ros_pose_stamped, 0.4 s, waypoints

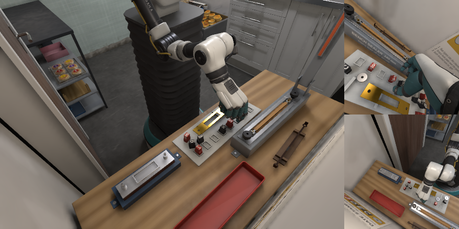R 587 -193 72, 0 0 -100, 100 3 0, 33, tips 15 12 124, 15 76 125, 6 43 74, -10 40 66, -22 39 60. Base. Camera 820 -591 551, -56 38 -73, 63 78 -8
pose: {position: {x: 0.5866, y: -0.1926, z: 0.0718}, orientation: {x: -0.696, y: -0.718, z: 0.001, w: 0.002}}
gripper: {position: 0.0326}
thumb: {thumb_x: 0.0151, thumb_y: 0.0121, thumb_z: 0.1244}
index: {index_x: 0.0154, index_y: 0.0759, index_z: 0.1253}
middle: {middle_x: 0.0059, middle_y: 0.0435, middle_z: 0.0740}
ring: {ring_x: -0.0103, ring_y: 0.0401, ring_z: 0.0665}
little: {little_x: -0.0217, little_y: 0.0390, little_z: 0.0602}
base: {forward: 0.0000, left: 0.0000, turn_left: 0.000}

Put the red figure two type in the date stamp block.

pose: {position: {x: 0.5863, y: -0.1926, z: 0.0722}, orientation: {x: -0.696, y: -0.718, z: 0.001, w: 0.002}}
gripper: {position: 0.0203}
thumb: {thumb_x: 0.0156, thumb_y: 0.0235, thumb_z: 0.1234}
index: {index_x: 0.0160, index_y: 0.0640, index_z: 0.1239}
middle: {middle_x: 0.0059, middle_y: 0.0435, middle_z: 0.0739}
ring: {ring_x: -0.0103, ring_y: 0.0401, ring_z: 0.0655}
little: {little_x: -0.0214, little_y: 0.0390, little_z: 0.0600}
base: {forward: -0.0002, left: -0.0005, turn_left: 0.000}
